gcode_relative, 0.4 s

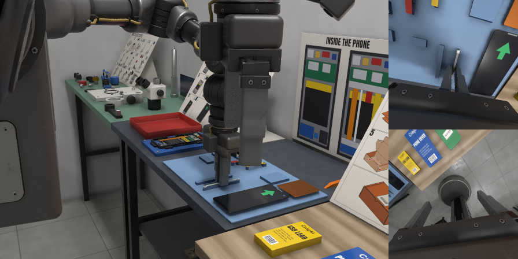R 318 -161 1061, 0 0 -100, -31 -95 0, 110. L 486 238 806, 0 0 -100, 12 -99 0, 9. Base. Camera 135 -508 1188, 34 89 -30, 94 -35 1

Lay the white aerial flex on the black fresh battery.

T2 G91 G1 X0.1 Y0.1 Z0.1 A0.0 B0.0 C0.0 S0.0
